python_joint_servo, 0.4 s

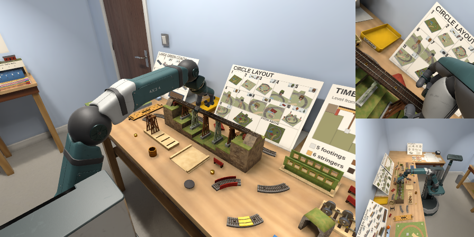R joints 86 19 70 54 6, 122 -610 158, 6 0 -100, -1 -100 0, 23, tips 16 21 106, 17 73 107, 6 44 74. Torso joints 386. Base. Camera -384 -57 562, 67 -54 -51, -65 -76 -7
arm.servo_j([1.499, 0.325, 1.223, 0.945, 0.100])
arm.gripper.move(0.023)
arm.move_thumb(0.016, 0.021, 0.106)
arm.move_index(0.017, 0.073, 0.107)
arm.move_middle(0.006, 0.044, 0.074)
torso.move(0.386)
base.move(0.000, 0.000, 0.000)

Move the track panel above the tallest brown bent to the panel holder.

arm.servo_j([1.508, 0.344, 1.264, 0.887, 0.083])
arm.gripper.move(0.018)
arm.move_thumb(0.017, 0.023, 0.106)
arm.move_index(0.017, 0.070, 0.107)
